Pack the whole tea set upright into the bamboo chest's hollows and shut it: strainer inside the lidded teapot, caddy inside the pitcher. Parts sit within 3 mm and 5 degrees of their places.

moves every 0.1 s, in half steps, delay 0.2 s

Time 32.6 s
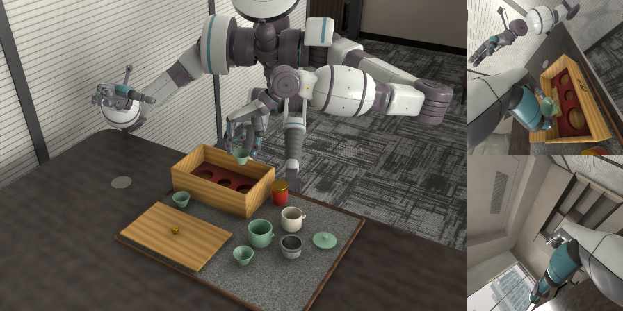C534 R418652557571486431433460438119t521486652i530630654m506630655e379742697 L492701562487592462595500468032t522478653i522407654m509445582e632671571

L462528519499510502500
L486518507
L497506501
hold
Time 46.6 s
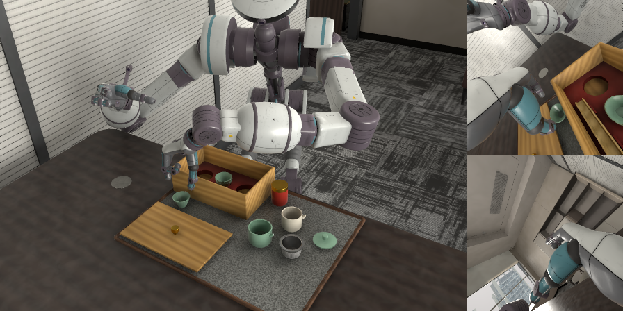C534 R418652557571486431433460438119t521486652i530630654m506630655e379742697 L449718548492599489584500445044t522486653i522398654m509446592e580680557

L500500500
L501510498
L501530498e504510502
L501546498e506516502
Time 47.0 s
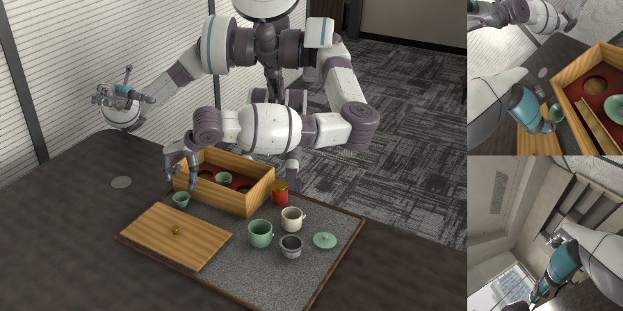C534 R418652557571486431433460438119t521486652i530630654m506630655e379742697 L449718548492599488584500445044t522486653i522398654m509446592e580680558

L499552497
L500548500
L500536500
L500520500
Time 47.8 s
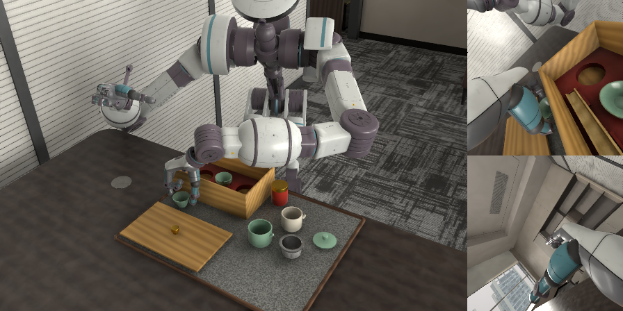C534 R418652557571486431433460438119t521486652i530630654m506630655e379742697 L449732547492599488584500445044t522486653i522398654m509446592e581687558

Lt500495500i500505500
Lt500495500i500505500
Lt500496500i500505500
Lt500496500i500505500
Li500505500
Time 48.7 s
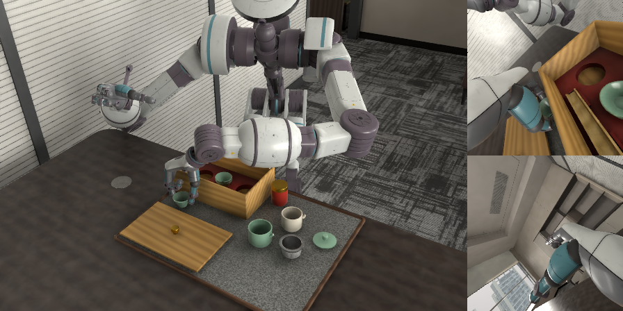C534 R418652557571486431433460438119t521486652i530630654m506630655e379742697 L449732547492599488584500445033t521480653i521407655m509446592e581687558

L500488500t501493499i501506499m500500496
L500468500t500493500m500500496
L500444500500498500500m500500496e500466496
L502422501500494500500m500500496e502452494
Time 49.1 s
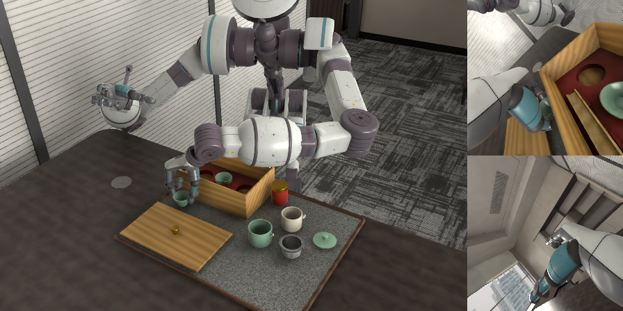C534 R418652556571486431433460438119t521486652i530630654m506630655e379742697 L449729547492599488584500445032t522479653i522407654m509446587e581686558

L508408506500486500500e513444495
L519402512500474500500m500499497e531440498
L537410522500468500500e551440502
L559426535502466501500e577444508
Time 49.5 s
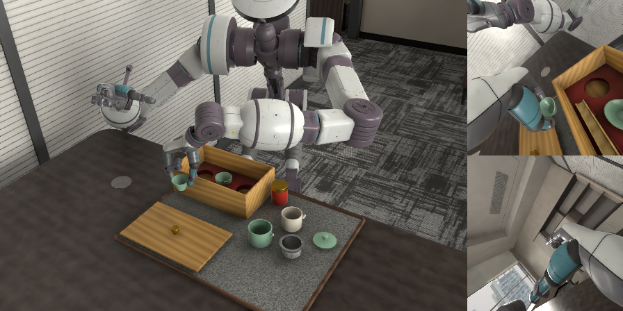C534 R418652557571486431433460438119t521486652i530630654m506630655e379742697 L451710548494599487589500455032t522479654i522407654m509446583e584674557

L577454545502464501500
L586478548500464500500
L587502551500466500500
L583520549503468499500
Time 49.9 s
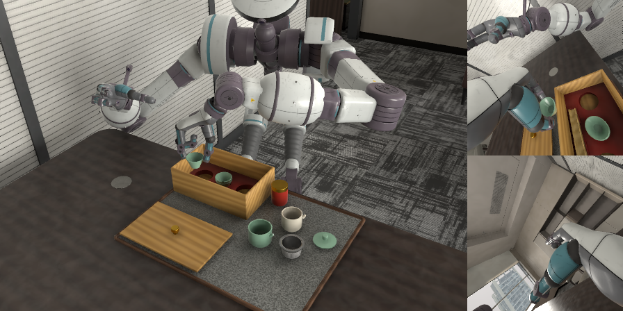C534 R418652557571486431433460438119t521486652i530630654m506630655e379742697 L466699557497599486598500481032t521479654i522407654m509445582e603665560

L568530539503472499500
L544532525503480499500e545500516
L523524514501488498500
hold
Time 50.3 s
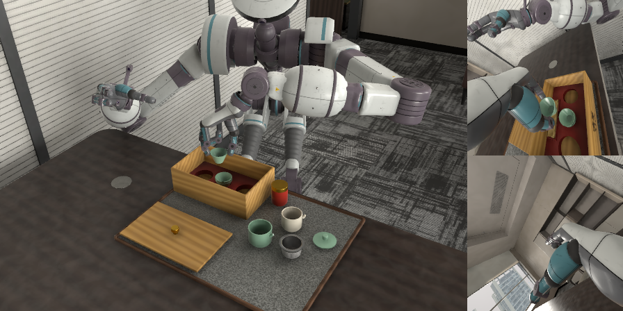C534 R419652557571486431433459438119t521486652i530630654m506630655e379742697 L480704565499599486600501500032t521479654i522407654m509445582e617665564

hold
L500500500
hold
L500500500
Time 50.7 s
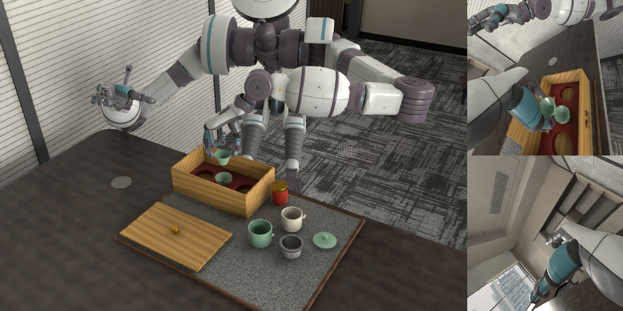C534 R418652557571486431433460438119t521486652i530630654m506630655e379742697 L482706566500599486600500503032t521479654i522407654m509445582e620664565

L498504499
L496522498
L497544497501500498500
L499560497
L500566500
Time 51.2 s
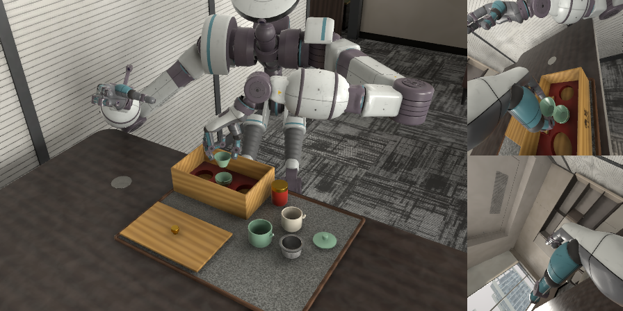C534 R418652557571486431433460438119t521486652i530630654m506630655e379742697 L482711566501599486600499503032t521479654i522407654m509445582e619667565

L500554500e504524502
L500538500498500499500
L500526500
L500522500
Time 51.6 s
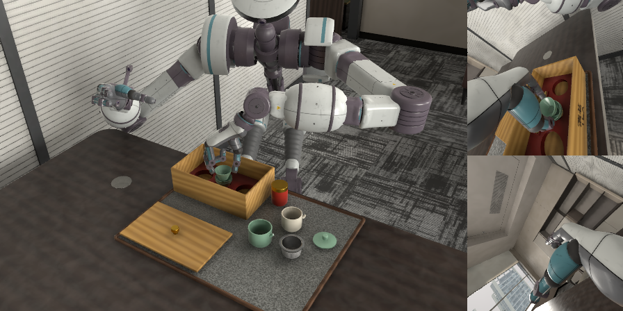C534 R419652557571486431433460438119t521486652i530630654m506630655e379742697 L482722566502599486600499503032t521479654i522407654m509445582e619673565

L500512500
hold
Lt502494499i500505500m500499499
hold
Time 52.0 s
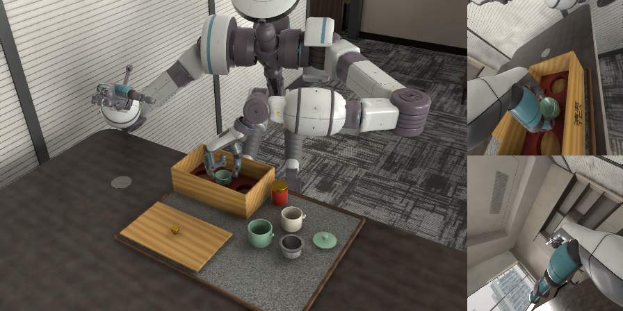C534 R418652557571486431433460438119t521486652i530630654m506630655e379742697 L482725566502599486600499503032t521479654i522407654m509445582e619675565

Lt501495500i500504500m500500499
Lt499499500i500502500m500501500
Lt499501500i501500499m500501501
Lt499501500
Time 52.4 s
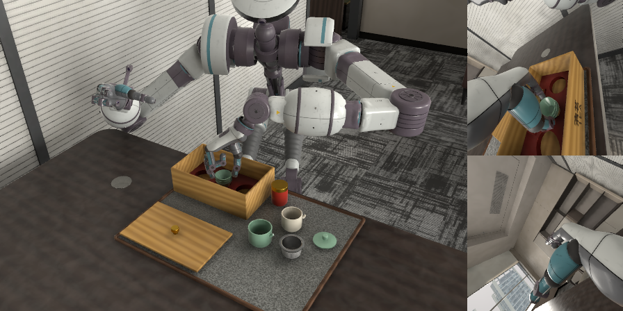C534 R418652557571486431433460438119t521486652i530630654m506630655e379742697 L482725566502599486600499503033t522479654i521406655m509445581e619675565

Lt499501500i500499500
Lt500501500
Lt500503500i500497500
Lt500505500i500495500m500500503
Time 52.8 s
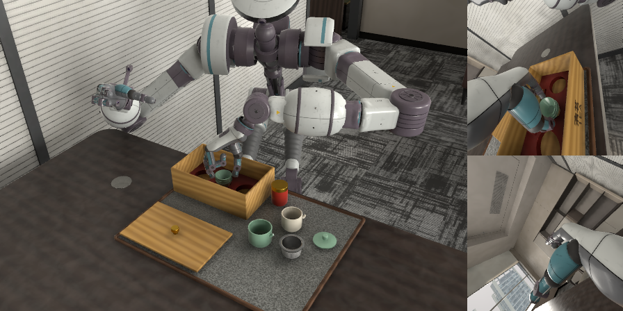C534 R418652557571486431433460438119t521486652i530630654m506630655e379742697 L482725566502599486600499503035t522480654i522405654m509445582e619675565

Lt500504500m500500507
Lm500500508
L500498500m500500507
L501482498500494500500
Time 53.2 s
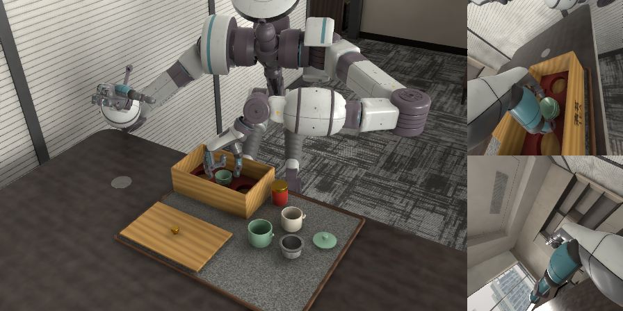C534 R418652557571486431433460438119t521486652i530630654m506630655e379742697 L482725566502599486600499503041t522485654i522400654m509446588e619675565

L502462496500488500500m500500502
L505452489498478499500t500499500
L509454478499468497500m500500501
L514460465499464497500e498464499
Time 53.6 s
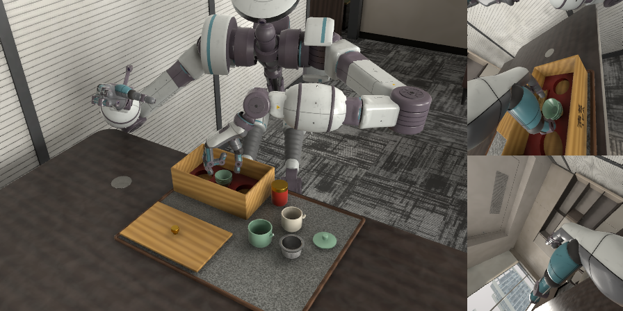C534 R418652557571486431433460438119t521486652i530630654m506630655e379742697 L482718565503599485599499513042t522485654i522400654m509446592e619671565

L516466455497462497500e498466499
L521474450497462497500e496474500
L521480450497462497500e500476500
L521484448496462498500
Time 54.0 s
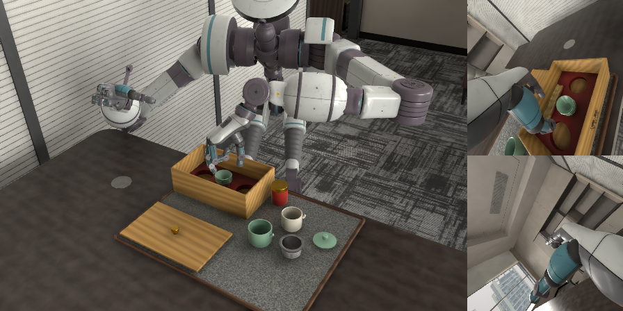C534 R418652557571486431433460438119t521486652i530630654m506630655e379742697 L485712557508599486593497536041t522484654i522400654m509446593e619666565

L520486446496462498500
L523490445497462497500
L523494445497462497500
L522496446497462497500
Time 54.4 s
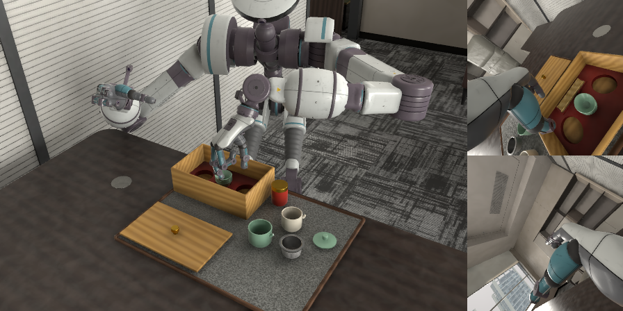C534 R418652557571486431433460438119t521486652i530630654m506630655e379742697 L491708544514598488577497564041t522484654i522400654m509446593e618662564

L521498444495462496500
L521500444495462496500e481486494
L523502445497462497500e483486495
L523502445497462497500e481490494
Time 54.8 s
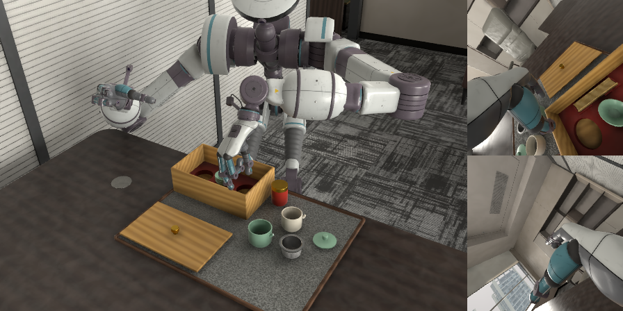C534 R418652557571486431433460438119t521486652i530630654m506630655e379742697 L496707532519598491555497583041t522484654i522400654m509446593e615660564

L523506445497462497500
L521508444497462497500
L521510444497462497500
L523512445498462495500
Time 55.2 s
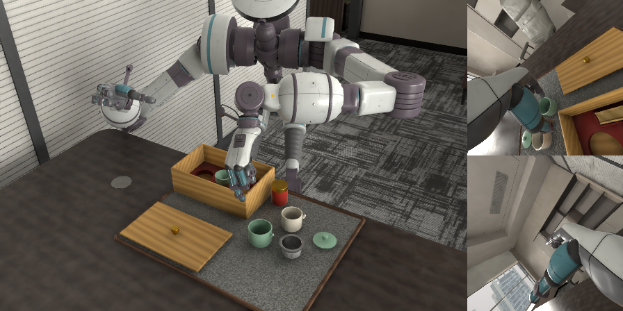C534 R419652557571486431433460438119t521486652i530630654m506630655e379742697 L501708520522597496529498596041t522484654i522400654m509446593e611659562

L522516446498462495500e469498492
L521520450495462496500e469500492
L519522454495466496500e471506492
L511526468497474497500e473508493
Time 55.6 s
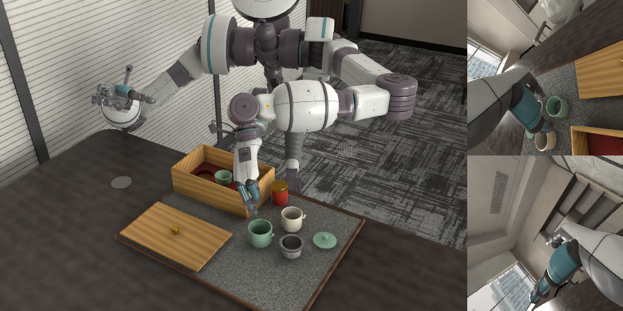C534 R418652557571486431433460438119t521486652i530630654m506630655e379742697 L506711509525597501500499600041t522484654i522400654m509446593e605659561

L508524482499482497500e483512495
L502514494498490499500e486506497
Le498504499
hold
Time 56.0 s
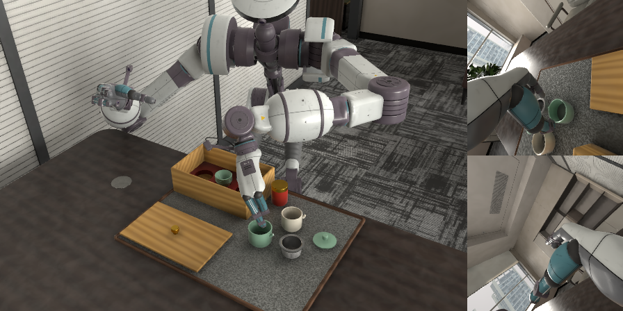C534 R418652557571486431433460438119t521486652i530630654m506630655e379742697 L508715504526597504485500599041t522484654i522400654m509446593e601661560

hold
L501514498t500502500i500498500
L501528498t500505500i500494500
L500536500t500508500i500492500
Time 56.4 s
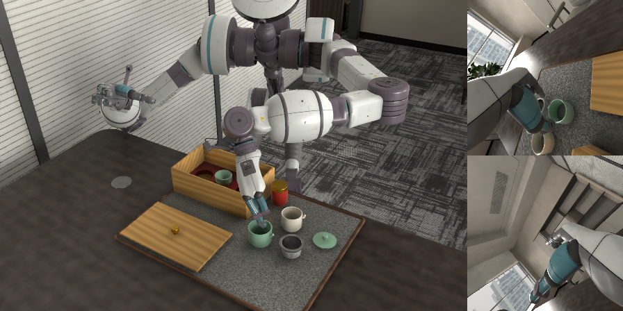C534 R418652557571486431433460438119t521486652i530630654m506630655e379742697 L508716504525597503485501599042t522485654i522400654m509446593e601662560

L500534500
L500532500e498510499
L500530500
L500530500
